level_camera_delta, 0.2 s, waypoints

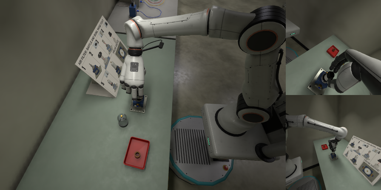R -14 591 389, -1 100 0, -7 0 -100, 32, tips 21 40 177, 34 93 178, 9 93 178, -14 57 94, -31 56 84. Base. Camera 722, 1 85 53, 100 -1 0

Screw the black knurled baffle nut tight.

R501500500500501498499t499500500i500499500m500499500r500500500l500500500 B500500500
